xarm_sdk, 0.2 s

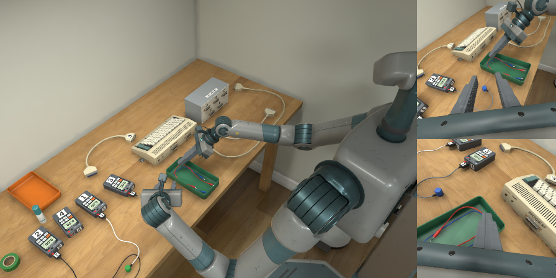R 724 169 54, 36 61 -71, 86 -51 0, 0. L 570 345 191, 62 -54 -58, -66 -75 0, 41. Base. Camera -106 735 1181, 54 -47 -70, -66 -75 0
right.set_servo_cartesian([724.4, 168.9, 54.0, -179.9, -45.0, 59.3])
right.set_gripper_position(0)
left.set_servo_cartesian([569.6, 345.3, 190.8, 179.7, -54.8, -40.8])
left.set_gripper_position(272)
base.move(0.0, 0.0, 0.0)

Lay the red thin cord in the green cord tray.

right.set_servo_cartesian([727.0, 164.2, 35.9, -179.9, -44.9, 56.3])
right.set_gripper_position(120)
left.set_servo_cartesian([569.9, 345.1, 190.8, 179.8, -54.8, -40.8])
base.move(0.1, 0.0, 0.0)
